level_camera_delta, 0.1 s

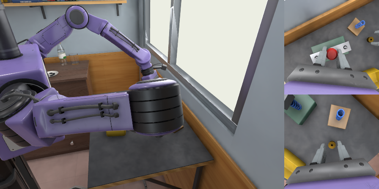R 70 507 593, 9 98 16, 86 0 -51, 38. L 69 458 800, 34 93 -15, -41 0 -91, 33. Base. Camera 558, -1 50 87, 100 2 0

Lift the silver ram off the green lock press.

R501487502514500493500 L500500500500500500489 B500500500
